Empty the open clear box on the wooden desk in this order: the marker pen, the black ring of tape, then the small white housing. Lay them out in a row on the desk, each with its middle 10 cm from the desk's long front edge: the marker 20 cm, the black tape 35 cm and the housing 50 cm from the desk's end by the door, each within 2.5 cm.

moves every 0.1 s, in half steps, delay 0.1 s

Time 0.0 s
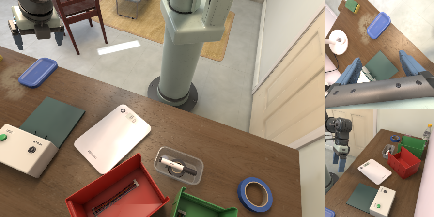C558 R412601366458589518578525558094e449557376

hold
R506502495494498499500
R516504488489496498500
R529508479479492498500
R537510470472488499500
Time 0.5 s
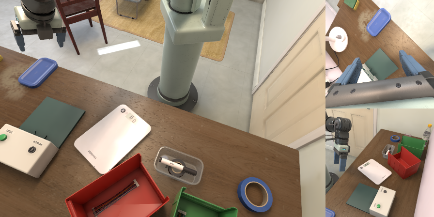C558 R414601365458590513577527558094e450557377

R547512465466486498500
R550514460464484499500
R555514457463482497500
R558514454462482499500
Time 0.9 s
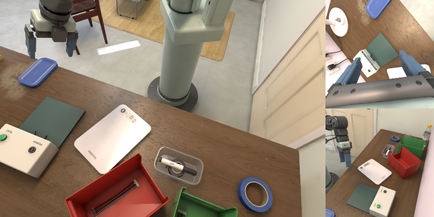C558 R423604357459590487571540558094e458559384

R561514455463484500500
R564514455463484500500
R569514452463482500500
R574514448463480500500
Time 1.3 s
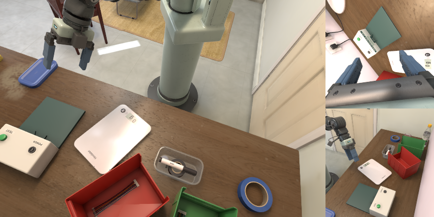C558 R436607348462583459564555553094e468565391

R583516444466480501500
R592518442470482503500
R601522438478482501500
R600526441490482500500
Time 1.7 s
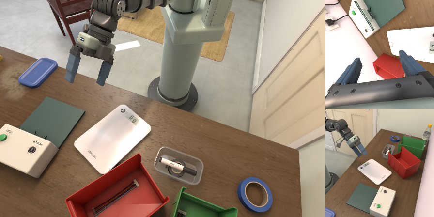C558 R454610336468571437557568547094e480574394

R599526442501486502500
R600528443511488504500
R598528445520490507500
R595528447527492510500
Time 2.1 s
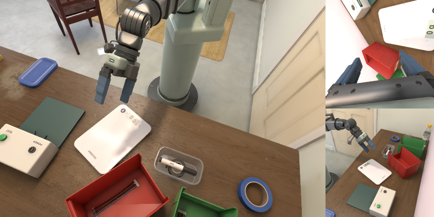C558 R474616324473572436550567554094e495579386

R600530446533494511500
R596530449536494511500
R591530452537494513500
R587528456537496513500
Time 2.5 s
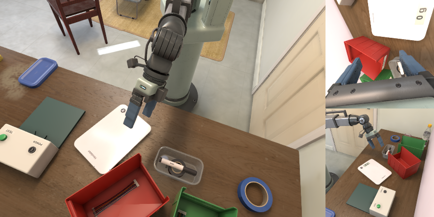C558 R494622313469582452543557570094e513579367

R583526458537496513500
R573520464534496509500
R559516472529498509500
R542512479520498507500
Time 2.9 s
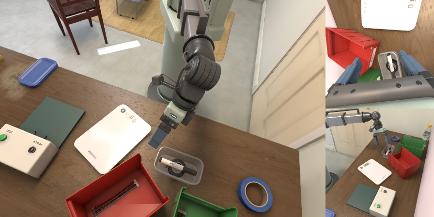C558 R510626305463589473536540584094e530579347

R525508487512498503500
hold
hold
hold
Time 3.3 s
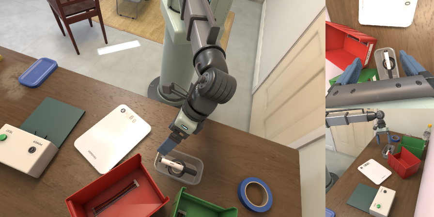C558 R514628303461590480535535587094e537580339

R500502500500500500460
R506506495505502504460
R514514489512502506460
R521522482517502510500
R527528480522502513460
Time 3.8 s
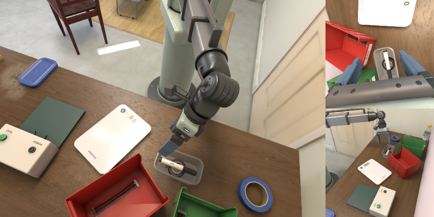C558 R515629302459590484535532588089e539581336

R534532475528502514460
R535534474529502516460
R536536471530502517500
R537536473530502517500
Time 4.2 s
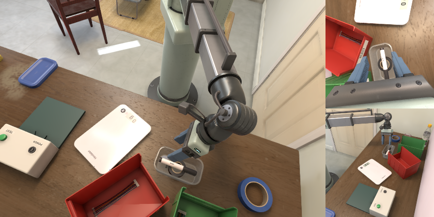C558 R521635297450587500534519592053e549588322

R532532476528502514500
R529526479524502512500
R521518485518502507500
R516512488512502506500
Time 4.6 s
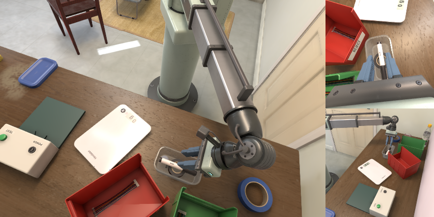C558 R528642292441579517534504594031e559598307

R506506495
hold
hold
hold
